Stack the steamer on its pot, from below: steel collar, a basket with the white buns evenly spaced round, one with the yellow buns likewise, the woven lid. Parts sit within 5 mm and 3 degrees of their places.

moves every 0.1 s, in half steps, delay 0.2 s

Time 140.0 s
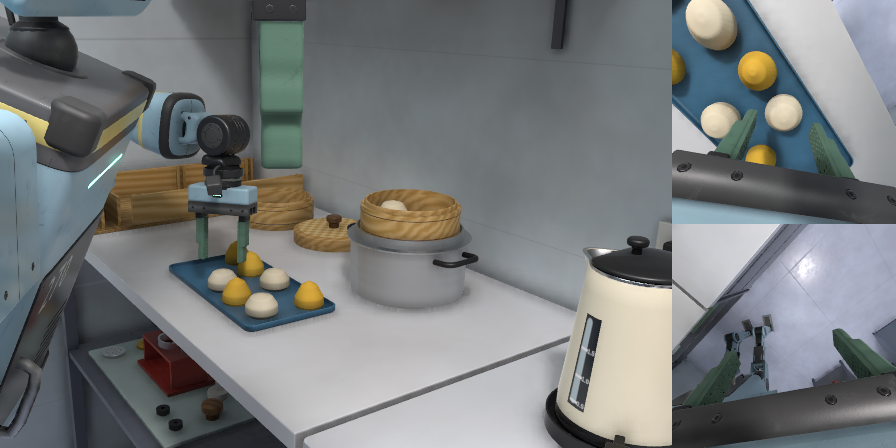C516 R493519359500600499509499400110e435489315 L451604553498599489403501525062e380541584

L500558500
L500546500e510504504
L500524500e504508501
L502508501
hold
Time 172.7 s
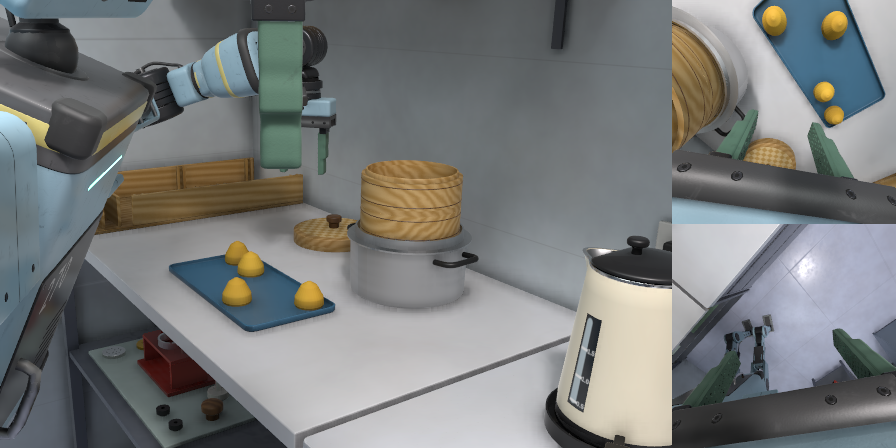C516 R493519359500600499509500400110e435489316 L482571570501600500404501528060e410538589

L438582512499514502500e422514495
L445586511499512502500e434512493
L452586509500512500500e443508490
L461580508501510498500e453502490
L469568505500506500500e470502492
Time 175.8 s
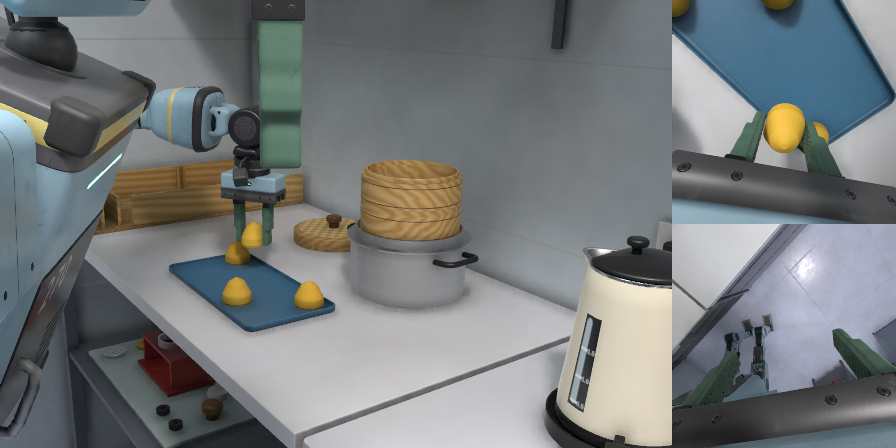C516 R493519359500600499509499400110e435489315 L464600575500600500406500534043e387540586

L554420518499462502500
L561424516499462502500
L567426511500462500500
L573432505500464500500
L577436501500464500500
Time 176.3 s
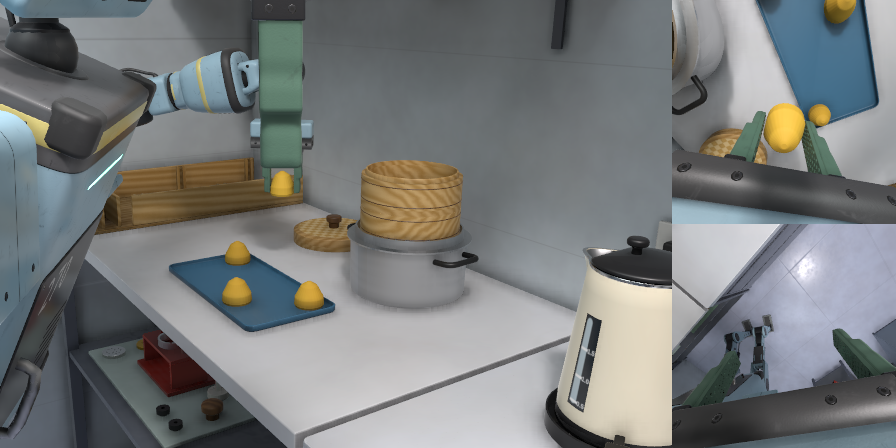C516 R493519359500600499509499400110e435489316 L480575580500600499400500497043e405539589

L579442495503462500500
L583448490503462500500
L587454483500464500500
L589462477500462500500e589470472
L592476471501464498500e587470465
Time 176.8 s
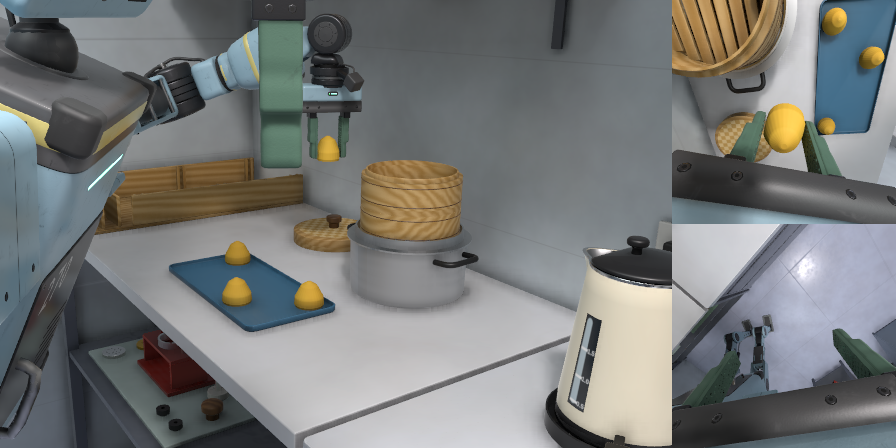C516 R493519359500600499509499400110e435489316 L502560578500600499407499463043e431533585

L593490467501468498500e584476459
L585506470500474500500e574488458
L568520480501484498500
L543524490501494498500
L518512497
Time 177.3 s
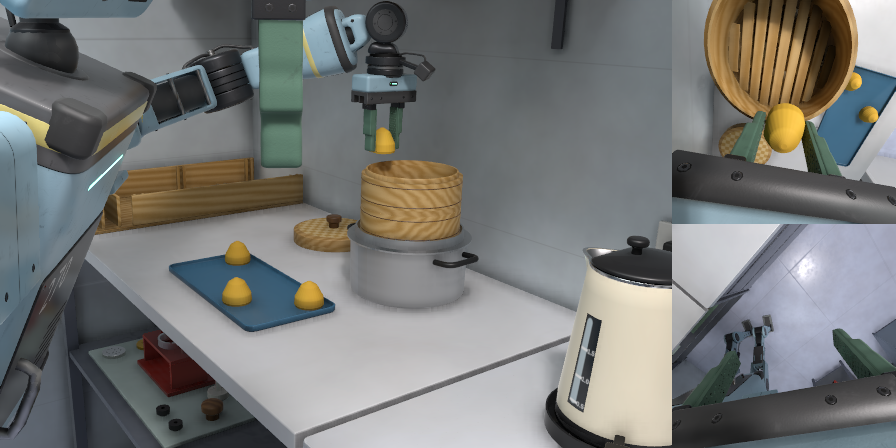C516 R493519359500600499509499400110e435489316 L525559571500600500420499440043e452528575

hold
L500500500
hold
L500510500
L500532500
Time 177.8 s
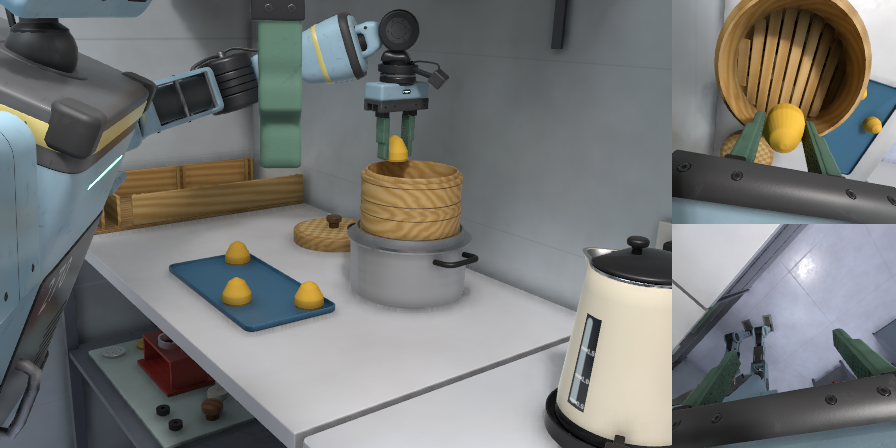C516 R493519359500600499509499400110e435489316 L527560570500600500420500439043e454529574

L502552501
L502560501
L500552500
L500532500
L500514500500500500517
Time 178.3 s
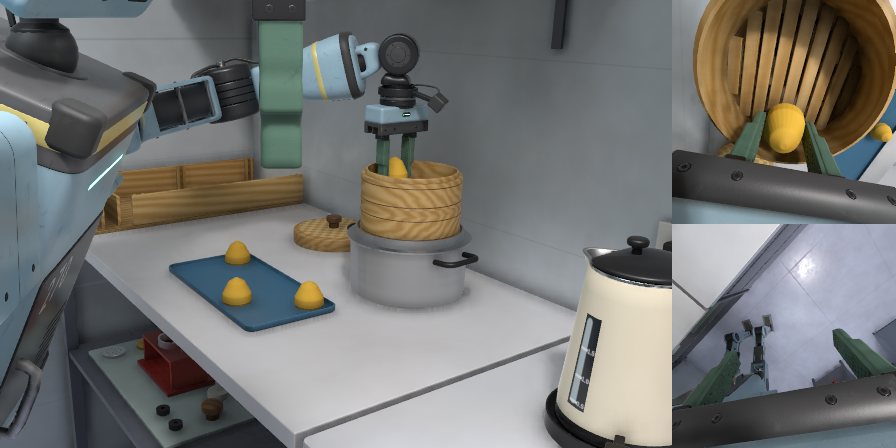C516 R493519359500600499509499400110e435489316 L528571571500600500420500440043e452533575

L500504500
hold
hold
L500486500
L500456500
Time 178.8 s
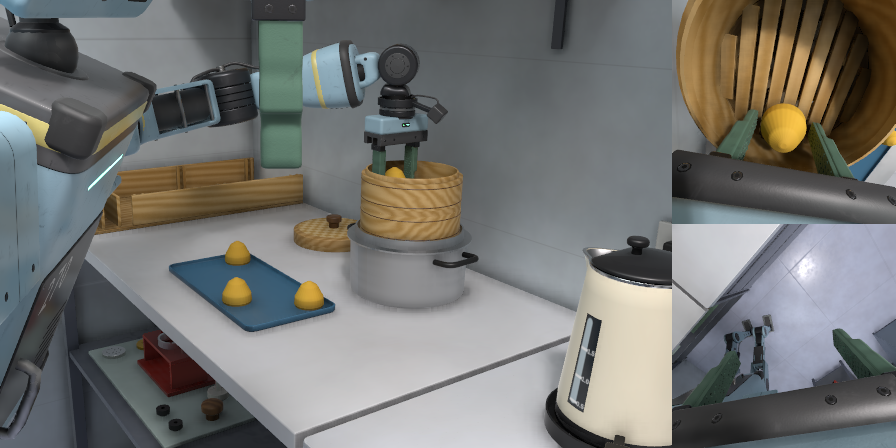C516 R493519359500600499509499400110e435489316 L528574570500600500420500440060e452535576

L497432503
L489422509e505464494
L472438523500498500500e486472507
L443470543500494500500e451492529
L419504556500490500500
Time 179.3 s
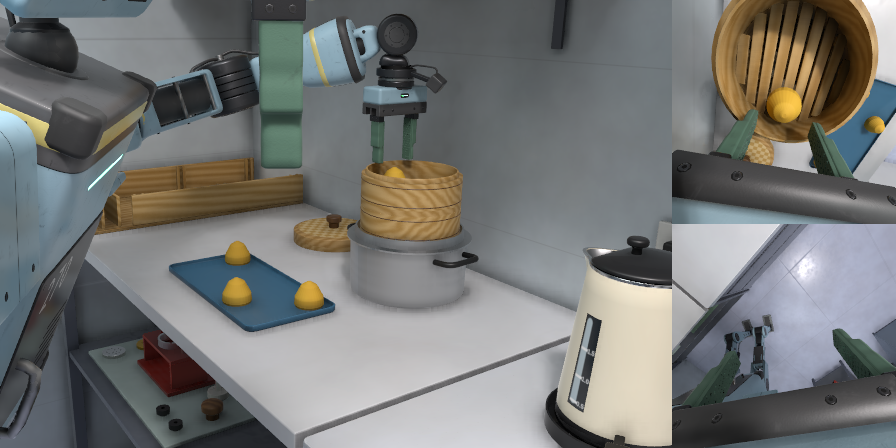C516 R493519359500600499509499400110e435489316 L525559573500600500421500439060e451528575

L407526557500488500500
L407536548500488500500
L406544540499488502500
L407548533499488502500
L407552527500488500500
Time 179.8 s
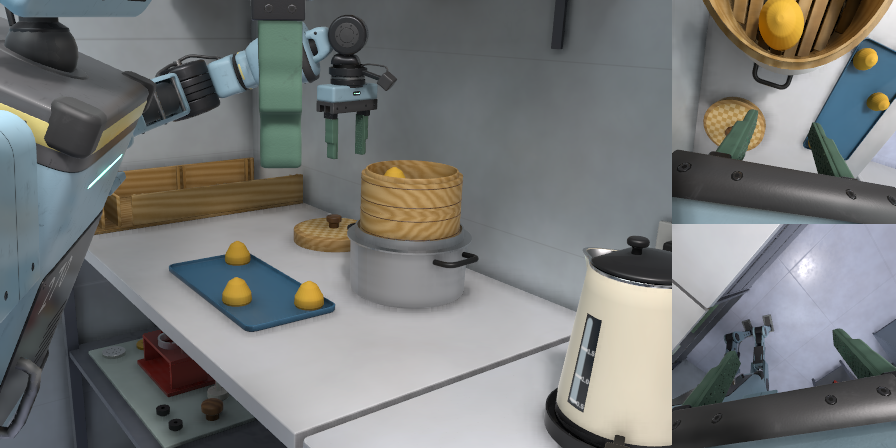C516 R493519359500600499509499400110e435489316 L504564586501600500427501432060e433533584

L406556522500488500500
L406560516500488500500
L406562510499488502500
L408564504499488502500e400514492
L413566498500490500500e407516485
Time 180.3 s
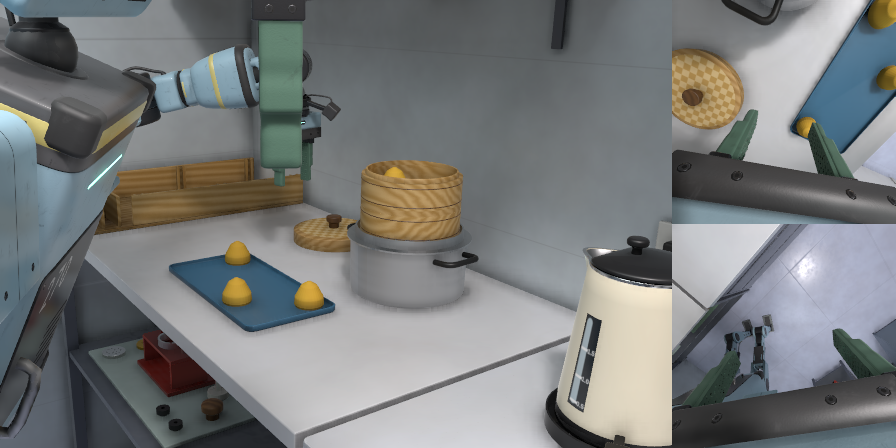C516 R493519359500600499509499400110e435489315 L478579592501600500435501424060e405539589

L417570494500490500500e414512480
L427570492500490500500e423506478
L447568491e446506482
L468550494e472502489
L489524498
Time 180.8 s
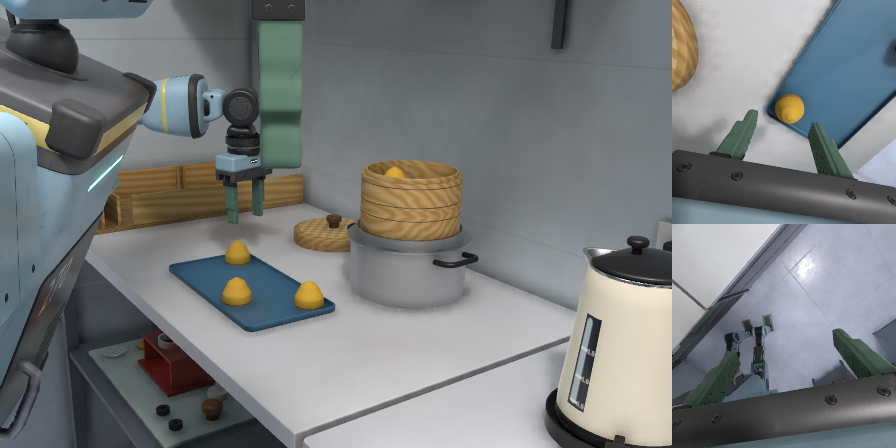C516 R493519359500600499509499400110e435490316 L456598591501600500443500418060e380542584

hold
hold
hold
L500530500499498502500
L500558500
L500560500
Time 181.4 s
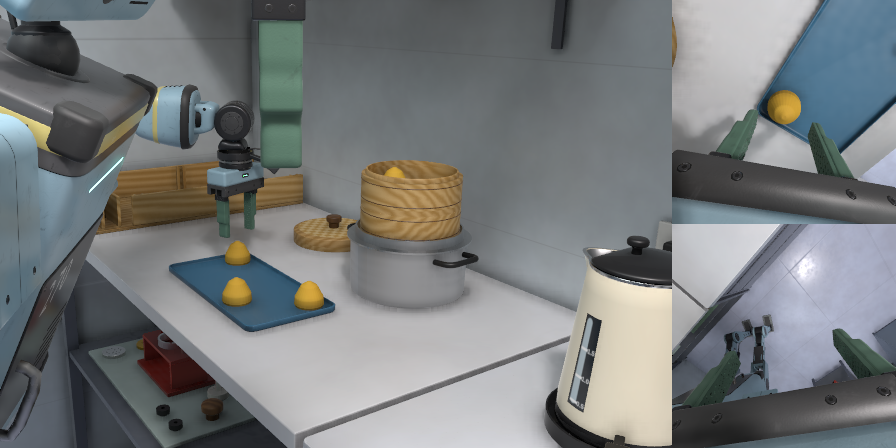C516 R493519359500600499509499400110e435490316 L453602590501600500443500418060e376542583

L500544500
L500524500
L500508500
hold
L500500500500500500483
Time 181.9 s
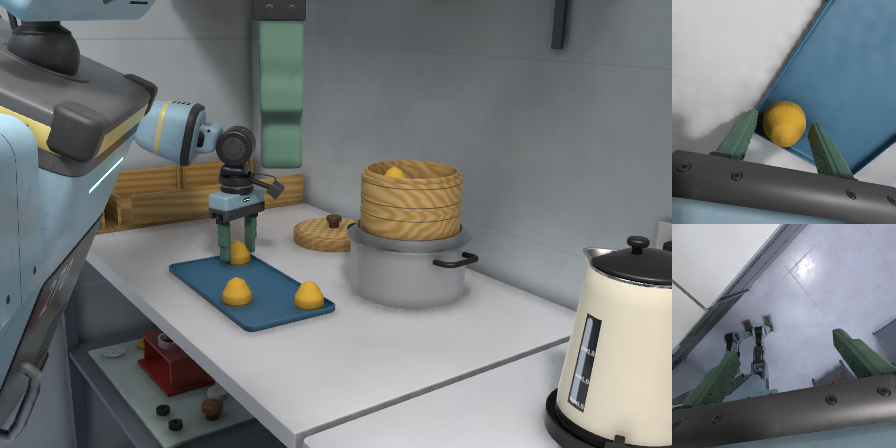C516 R493519359500600499509499400110e435490316 L453615590500600499443499418060e378541584

hold
hold
L500500500500500500497
hold
hold
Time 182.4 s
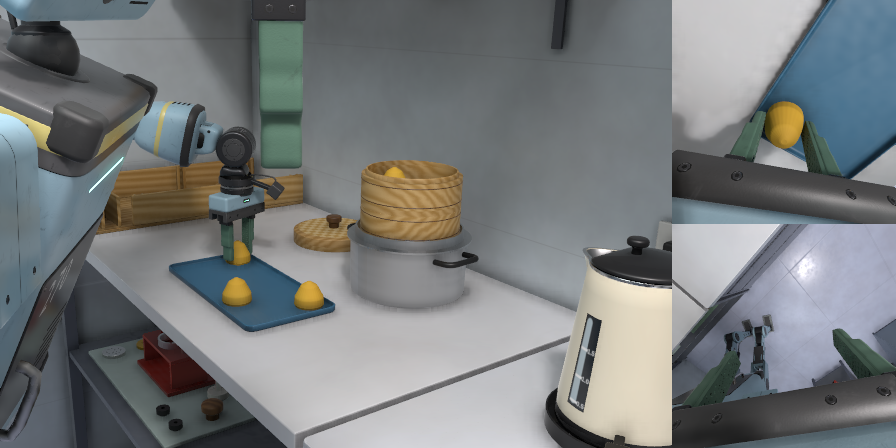C516 R493519359500600499509499400110e435490316 L453615590500600499443499418044e378541584

L500494500
L500470500
L503440500500498500500e487506497
L509416502500492500503
L519402506500486500500
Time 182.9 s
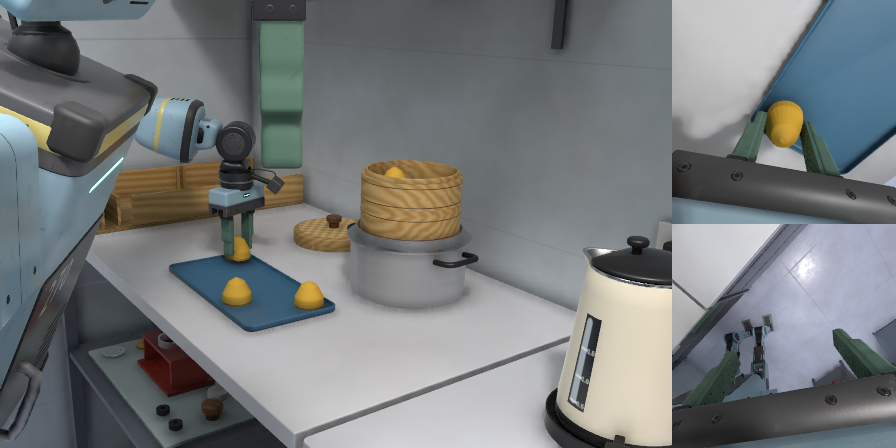C516 R493519359500600499509499400110e435489316 L453608590500600499444499417041e377542583

L530402508500476500497
L545404510500468500500
L556410512500466500500
L566418510500464500500
L574428507500464500500
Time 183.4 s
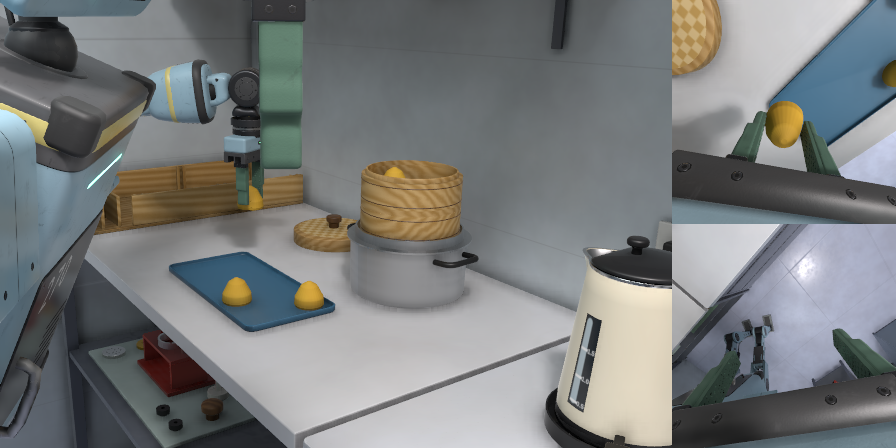C516 R493519359500600499509499400110e435489315 L463582593501600499465500406042e387540586

L582434503500464500500
L589440499500464500500
L592446496502464501500
L594454490502464501500
L597460481500464500500e602476484
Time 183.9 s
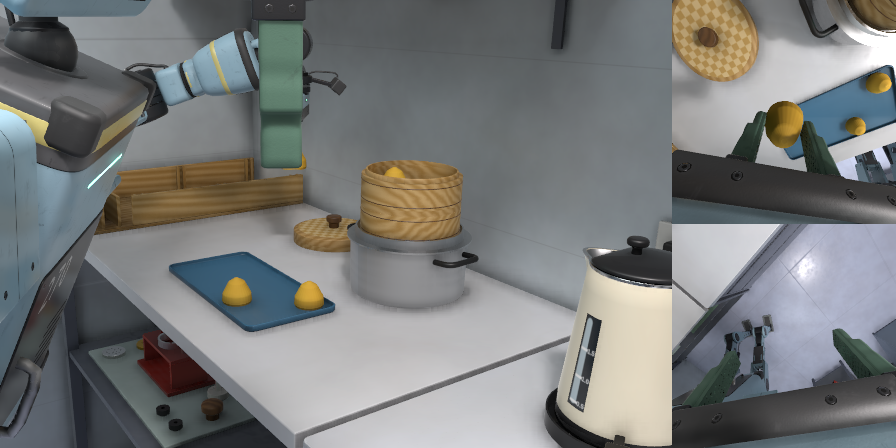C516 R493519359500600499509499400110e435489315 L483566593500600499495499400042e407537589

L598468474501464498500e598474477
L597472471501464498500e596472470
L597480465500464500500
L597482460501464498500
L596490454501464498500
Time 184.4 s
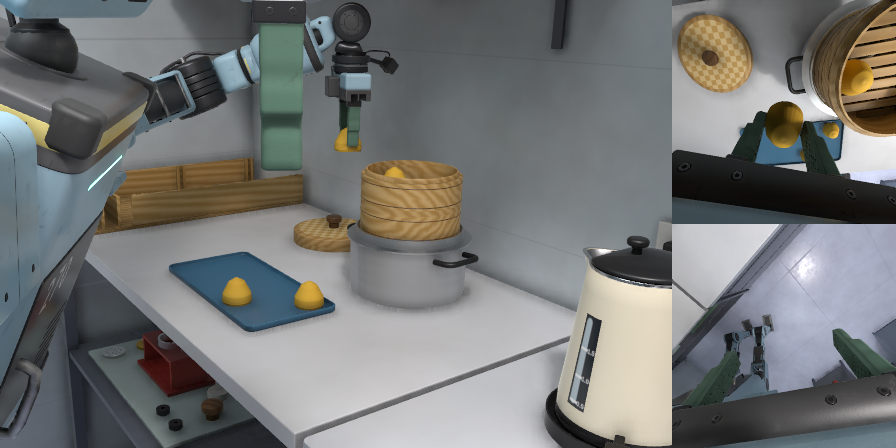C516 R493519359500600499509499400110e435489316 L512556586500600499532499405042e441530581

L595496450501464498500
L590504446500470500500
L582512447500478500500
L567518457501486498500
L548518473501494498500
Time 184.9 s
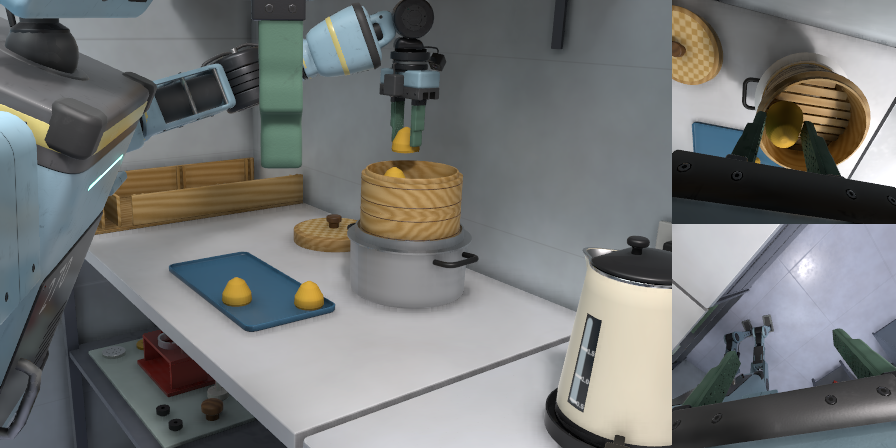C516 R493519359500600499509499400110e435489316 L537556572500600499559499419042e465526564

L525512487
L508504497
hold
hold
hold
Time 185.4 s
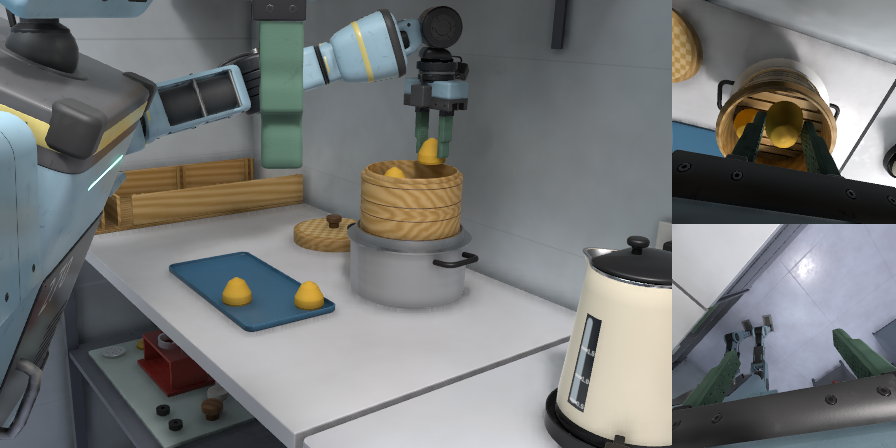C516 R493519359500600499509499400110e435489316 L544559569500600500561500421042e470526558

hold
L500522500
L500546503
L500562503e488526519
L500558500
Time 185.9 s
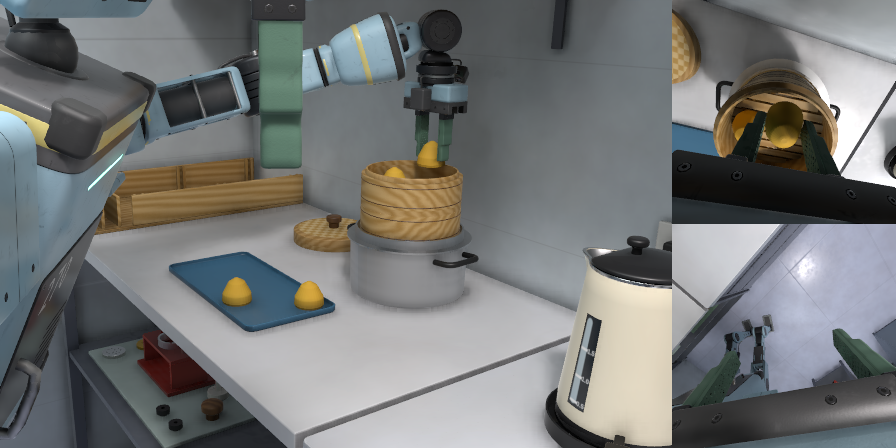C516 R493519359500600499509499400110e435489316 L544563569501600500561499421042e470529559

L500540500
L500520500500500500518
L500508500
L500502500
hold
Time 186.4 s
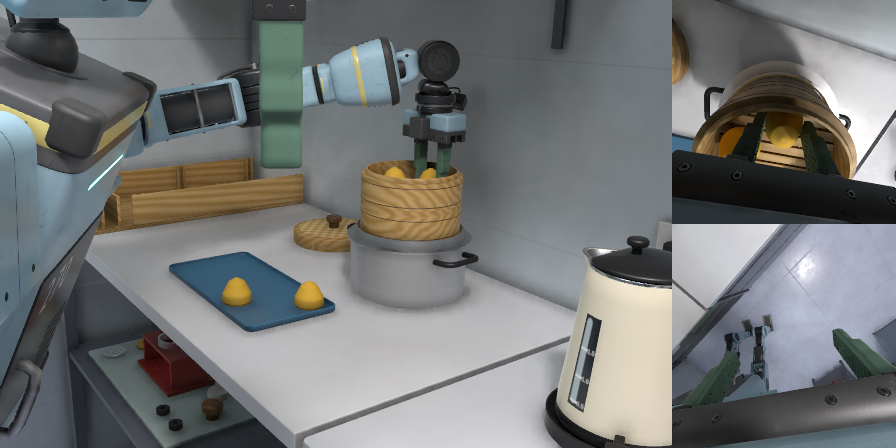C516 R493519359500600499509499400110e435489316 L544573569501600500561500421056e468533562

L500494500
L500470500
L498440499
L489424498
L476426497500502500500
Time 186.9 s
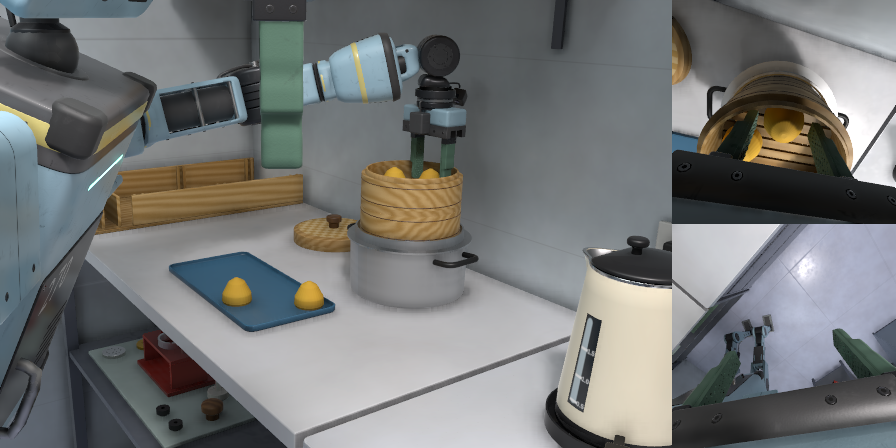C516 R493519359500600499509499400110e435489316 L544566569501600500561499421060e469530560

L453448493500508500500
L431470487500514500500e440494559
Re502500501 L417486483500518500500e421490566
L406498471499522502500e416494562
L404512458499526502500e420510555
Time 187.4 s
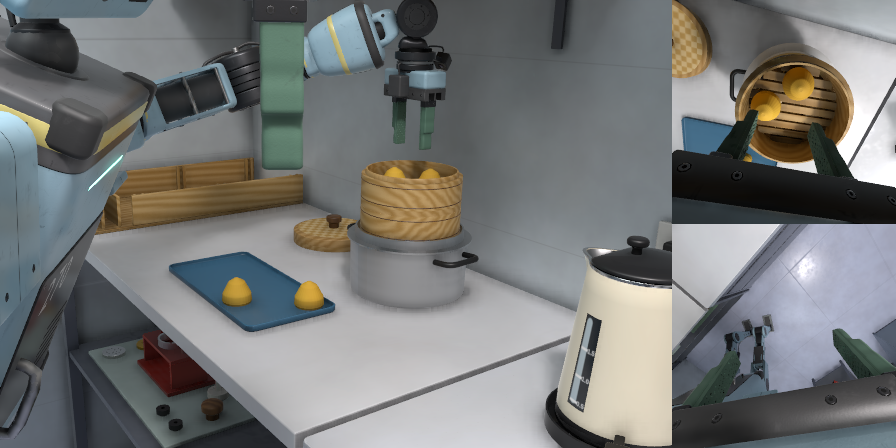C516 R493519359500600499509499400110e435489316 L532554567501600500555500416060e461526567

L408526451499530502500e427520547
L412542446499530502500e437526538
L420550443499530502500e446524528
L428562439499530502500e450524523
L438572440499528502500
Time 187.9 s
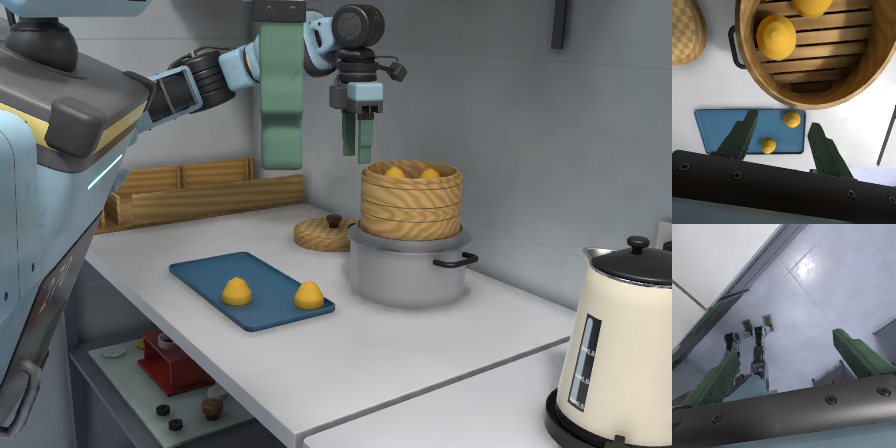C516 R493519359500600499509499400110e435490316 L505561553501600500529500404060e437530582

L448584444499528502500
L461592450499530502500
L469598459499528502500
L480602469499526502500
L487596478499520502500
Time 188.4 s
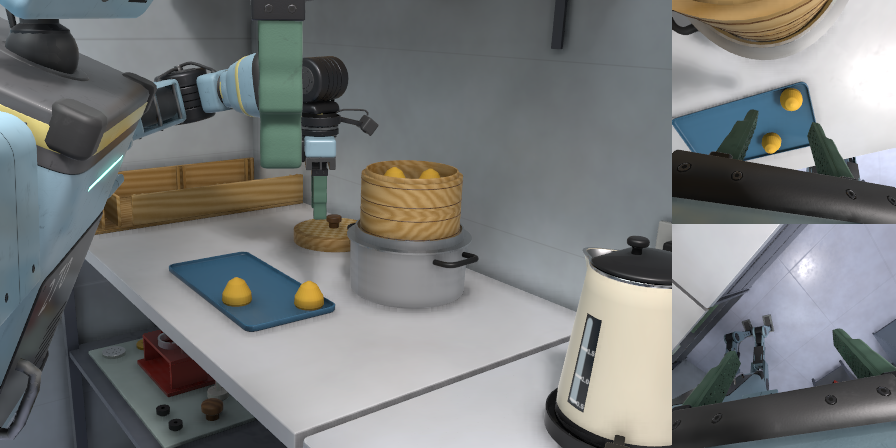C516 R493519359500600499509499400110e435489316 L492584539500600500503500400060e431537585

L492580488500512500500
L497558495500506500500
L498528499
hold
L500498500498500499500
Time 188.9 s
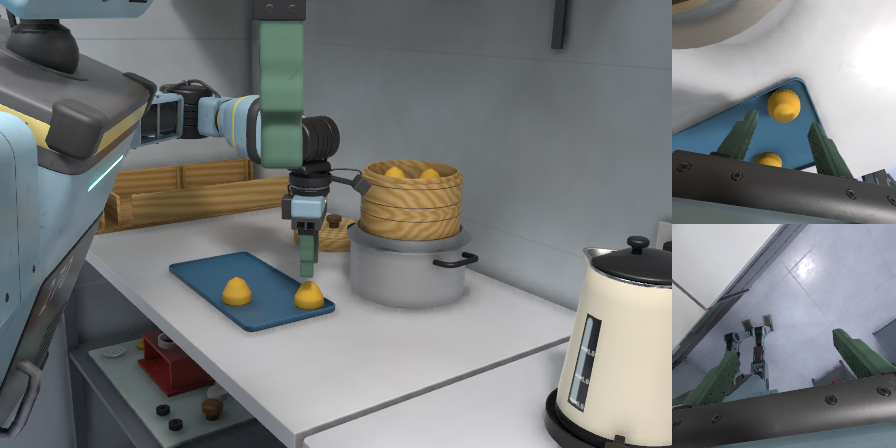C516 R493519359500600499509499400110e435489316 L490602536499600499492499400060e431542585

hold
hold
L502530501
L502558501
L500562500
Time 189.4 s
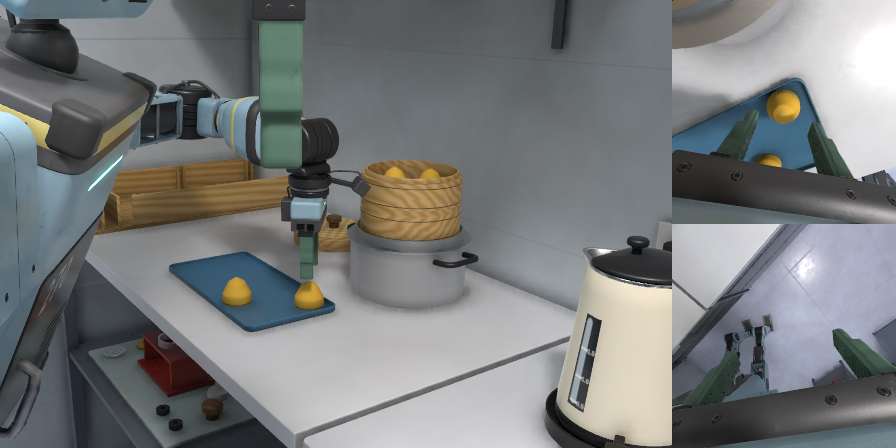C516 R493519359500600499509499400110e435489316 L490603536500600499492499400060e431543585

L500548500
L500526500
hold
hold
L500500500500500500483
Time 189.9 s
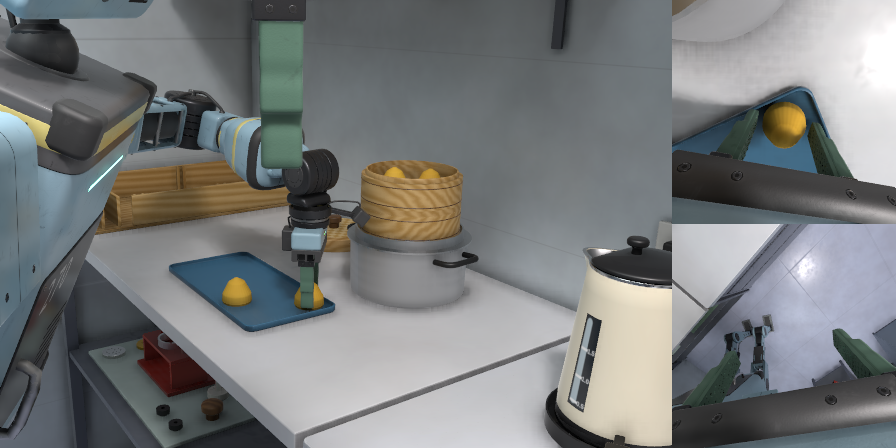C516 R493519359500600499509499400110e435489316 L490615536500600499492499400060e431546585

hold
hold
hold
L500494500
L500468500
L500436500500498500500
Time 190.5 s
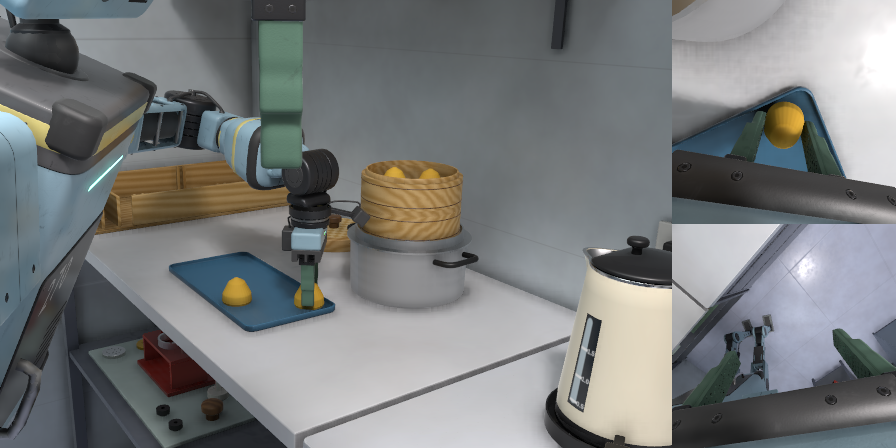C516 R493519359500600499509499400110e435489316 L490615536500600499492499400043e431546585

L504410501500490500500e500472500
L507396501502480501500e507466498
L513390501502472501500e514466496
L518390500500468500500e519468493
L526392501500466500500e529468488
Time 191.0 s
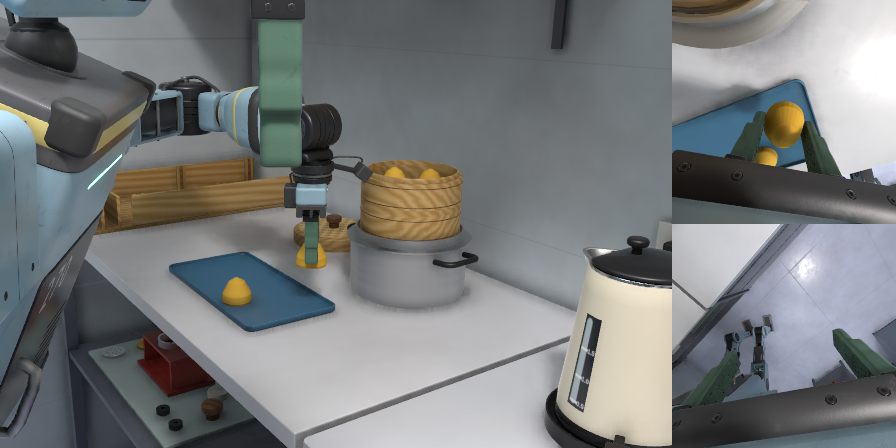C516 R493519359500600499509499400110e435489316 L492594536500600499502499400043e431541585

L536394505500466500500e533466487
L547402510500466500500
L558408516500466500500
L570422527500466500500
Re502500501 L579440537500466500500e549462469
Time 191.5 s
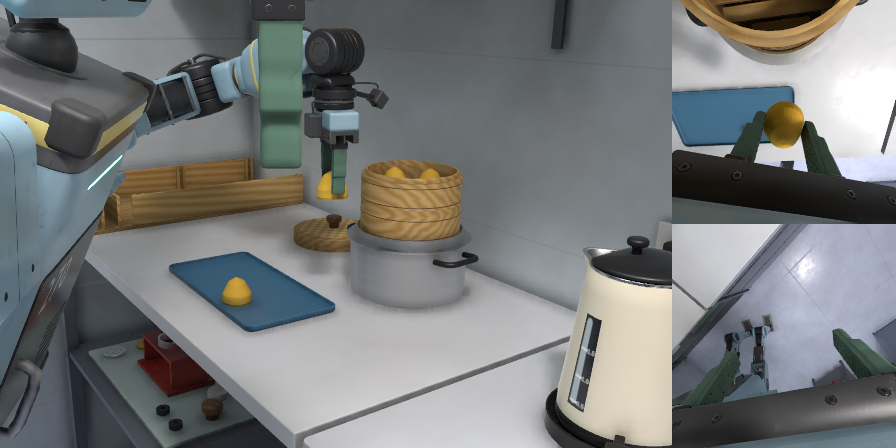C516 R493519359500600499509499400110e435489316 L503563538500600499537499407043e442530581

L583470551500468500500e539464471
L579494562501472498500e537478474
L559516557501482498500
L537528543
L517522526501498498500
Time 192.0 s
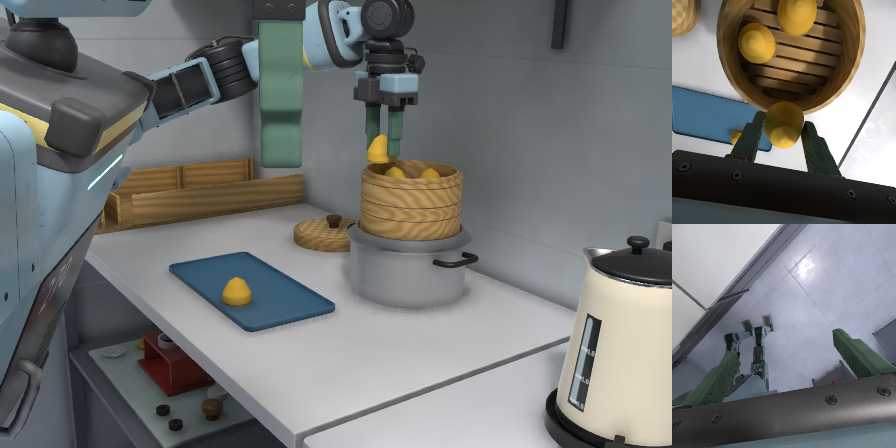C516 R493519359500600499509499400110e435489316 L523556551500600499560499420043e453524573

hold
hold
hold
hold
hold
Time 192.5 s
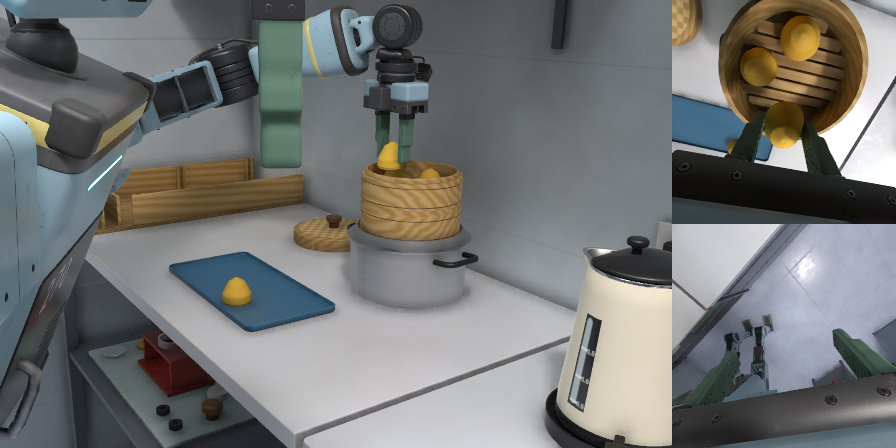C516 R493519359500600499509499400110e435489316 L525558554500600499561499421043e453525573

L502522501
L503546500
L502560501
L500558500
L500542500
L500522500500500500517
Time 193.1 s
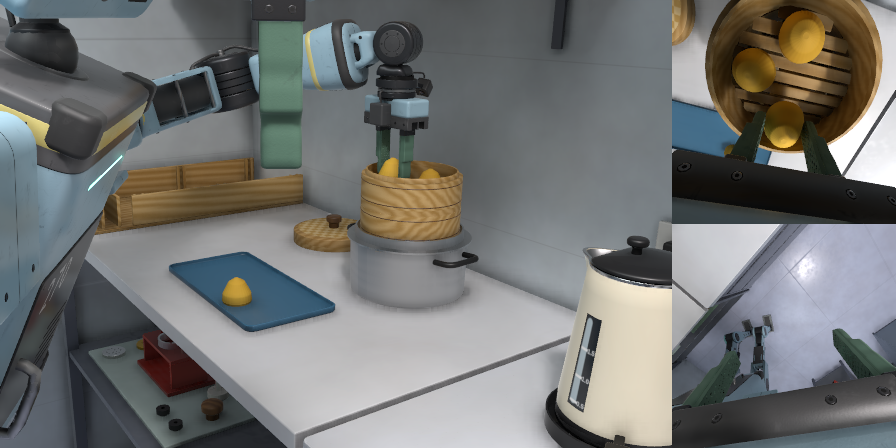C516 R493519359500600499509499400110e435489316 L526568555500600499561499421043e452530575

hold
hold
hold
L500496500
L500472500
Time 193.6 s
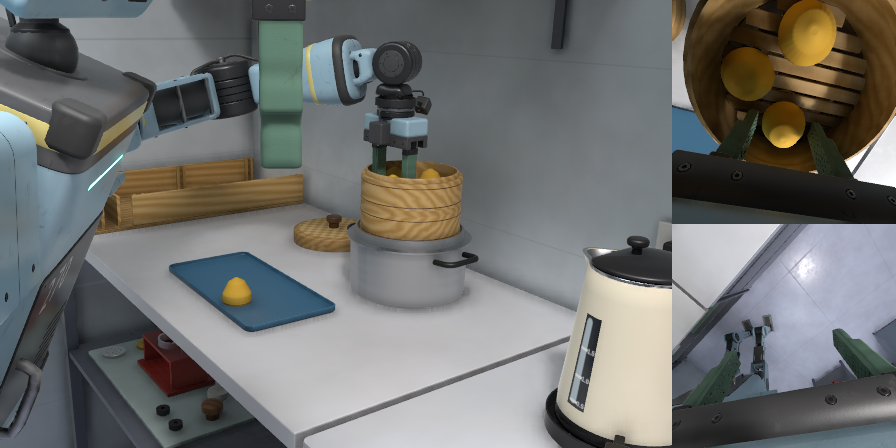C516 R493519359500600499509499400110e435489316 L526573555500600499561499421060e452531575

L498444499e502472494
L493428496
L481428494
L451454489499496502500
L420484482497492503500
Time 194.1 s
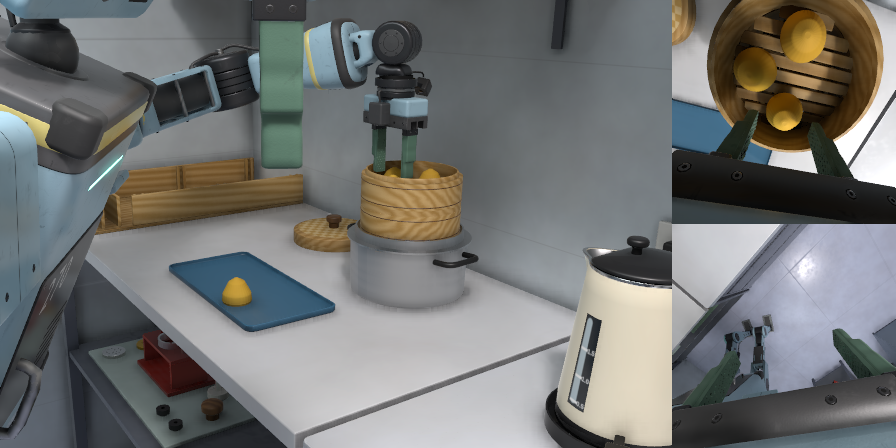C516 R493519359500600499509499400110e435489316 L525561554500600499561499421060e452525574

L404510479499490504500
L401528477497490503500e429518536
L404542476496488505500e426518533
L405548478496486505500
L408556478496486505500
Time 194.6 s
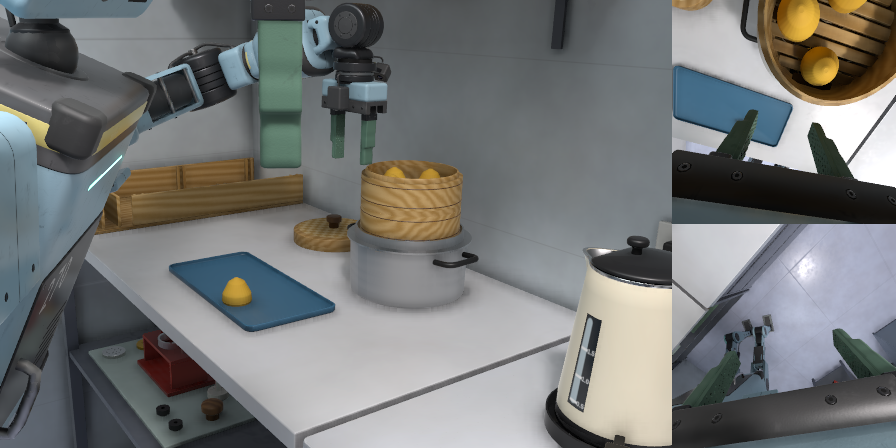C516 R493519359500600499509499400110e435489316 L502560549499600498567499425060e435529583

L412564479496488505500
L418568478496488505500
L422572479496488505500
L428576482496488505500
L432580483495488503500
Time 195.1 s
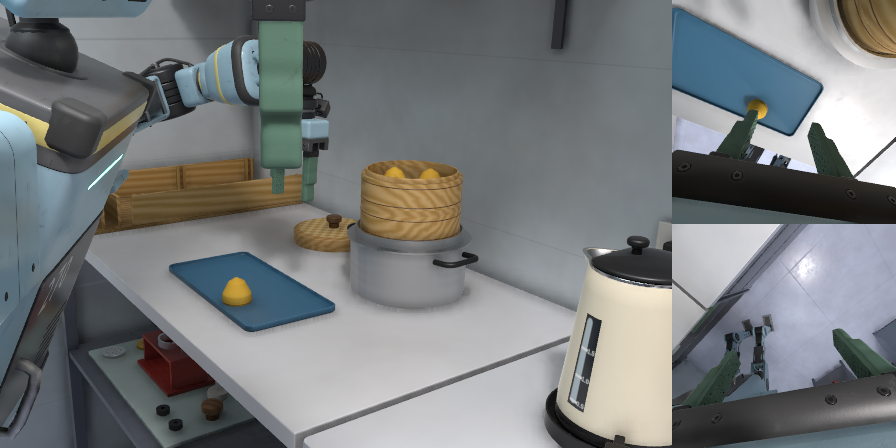C516 R493519359500600499509499400110e435489316 L478576543496600495575500434060e416537588

L441584485496488502500
L447584488497490503500
L460570491497494503500
L474554493
L487530497
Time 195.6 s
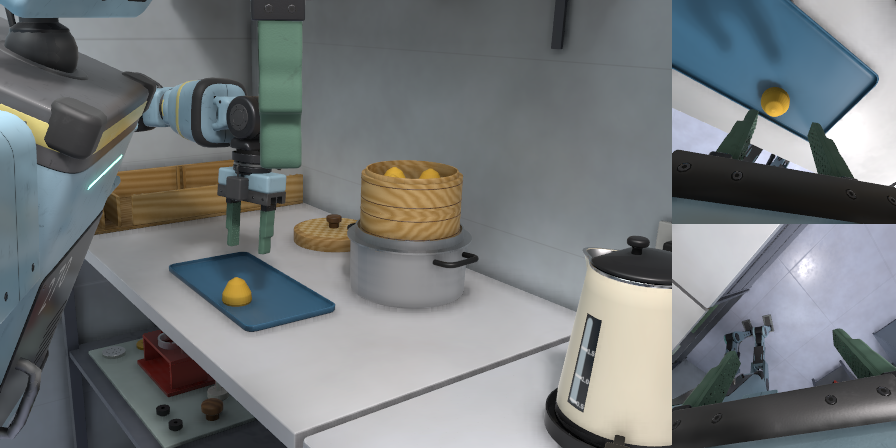C516 R493519359500600499509499400110e435489316 L462598539493599491582500442060e402541589

hold
L500500500
hold
L500504500
L500530500
L500556500500498500500
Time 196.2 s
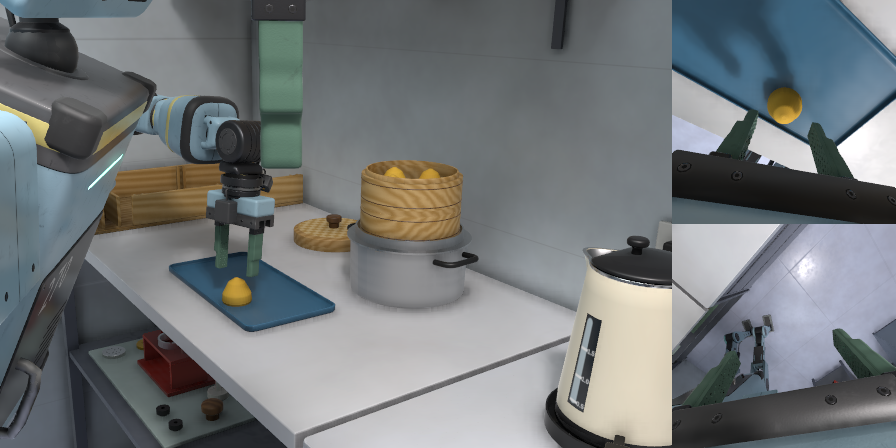C516 R493519359500600499509499400110e435489316 L459604538493599490582500443060e400541589

L500558500
L500544500
L500524500
hold
hold
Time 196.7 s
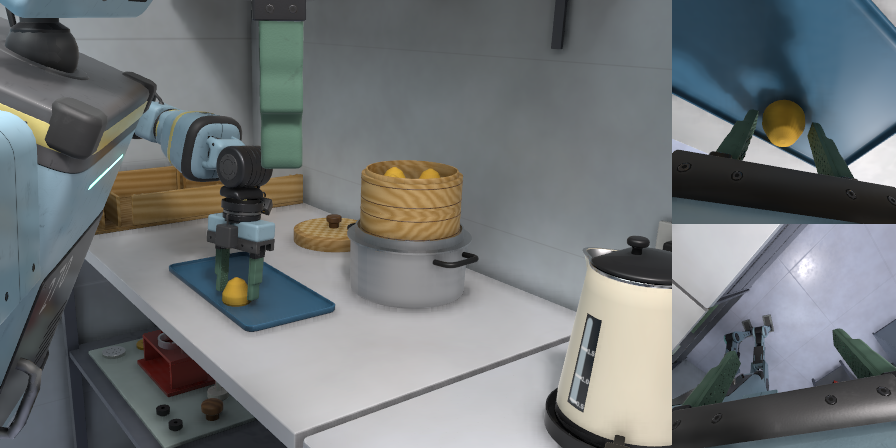C516 R493519359500600499509499400110e435489316 L459615538493599490582500443060e403542589

L500500500501500498483
hold
hold
hold
L500496500
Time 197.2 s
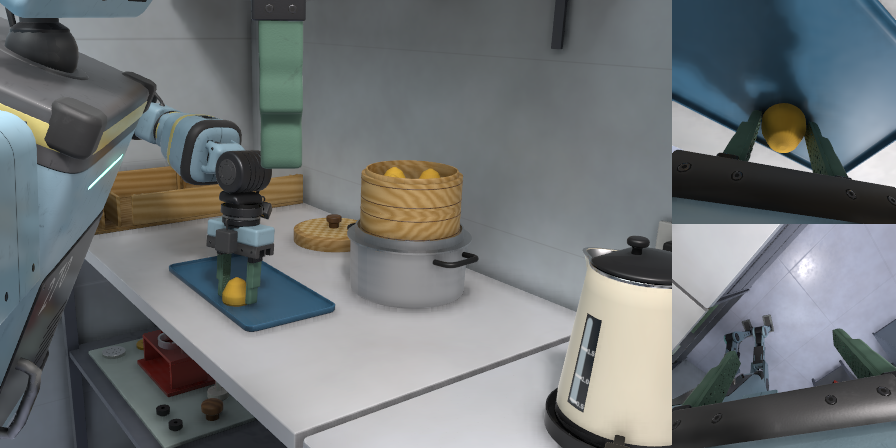C516 R493519359500600499509499400110e435489316 L459616538494599490582500443045e403542589

L500470500
L502440501500498500500
L505416504500492500500
L509402508499484502500
L516398512499476502500
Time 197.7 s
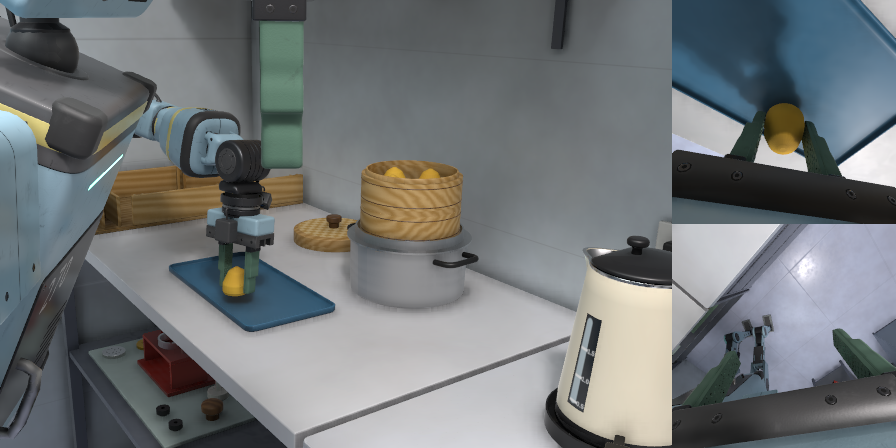C516 R493519359500600499509499400110e435489316 L459607539494599490583500445043e400541589

L525402517500468500500
L534408522500464500500
L543414524500464500500
L553420528500464500500
L561426530500464500500
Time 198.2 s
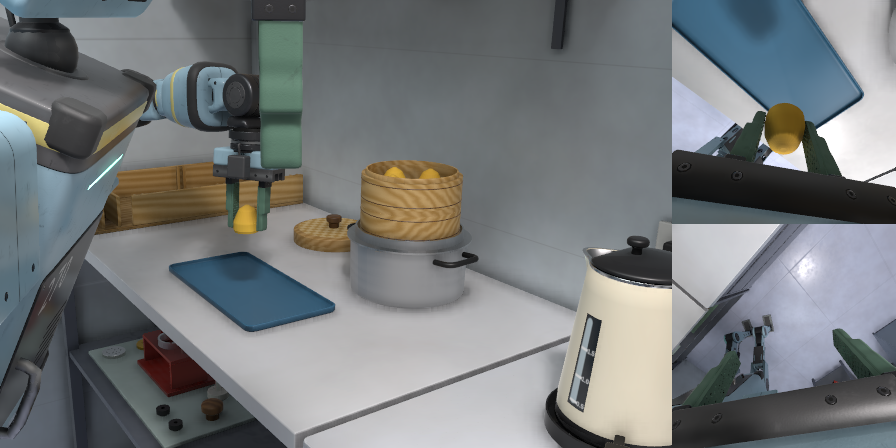C516 R493519359500600499509499400110e435489316 L466581543497599489595499468043e403539589

Re502500501 L569436531500464500500e558480498
L576442529500464500500e562474493
L584450529500464500500e567472490
L589460525500464500500e571474486
L592470522502464501500e572474481
